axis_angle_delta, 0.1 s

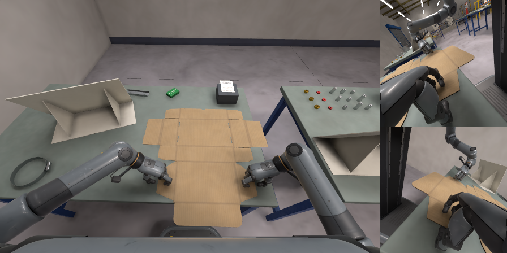R 323 -262 0, -20 13 -97, 5 99 12, 20, tips 18 22 106, 26 72 109, 6 44 75, -13 40 67. L 334 128 1, -21 -12 -97, 1 99 -12, 20, tips 17 -21 106, 26 -72 109, 6 -44 75, -13 -40 67. Base. Head 0 52. Camera 123 0 660, 62 0 -79, 0 -100 0

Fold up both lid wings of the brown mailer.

right position: 0.0 0.1 -0.4; rotation: 0.86 0.50 -0.14 0.5; gripper: 2.2; thumb: -0.1 -0.2 0.2; index: 0.0 0.0 0.0; middle: 0.0 0.0 0.0; ring: 0.0 0.0 0.0
left position: 0.0 -0.1 -0.3; rotation: -0.61 0.76 0.21 0.3; gripper: 2.1; thumb: 0.0 0.1 0.2; index: 0.0 -0.1 0.0; middle: 0.0 0.0 0.0; ring: 0.0 0.0 0.0
base: 0.0 0.0 0.0
